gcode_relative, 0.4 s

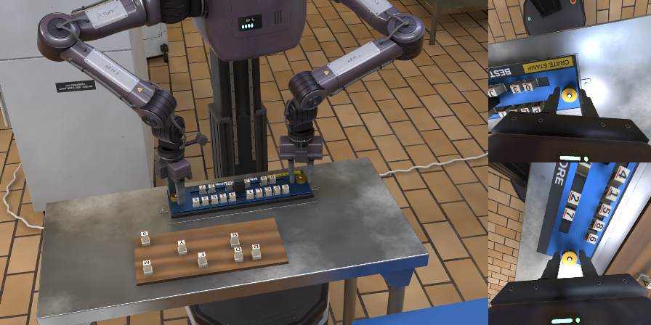R 278 -311 43, 0 0 -100, 97 25 0, 37. L 336 20 43, 0 0 -100, 40 92 0, 37. Base. Camera 1735 -615 1118, -79 27 -55, 35 94 -4

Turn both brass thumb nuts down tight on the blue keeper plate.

T1 G91 G1 X-0.2 Y0.4 Z-0.7 A0.0 B0.0 C0.2 S0.0
T2 G91 G1 X0.0 Y0.0 Z0.0 A0.0 B0.1 C0.3 S3.0
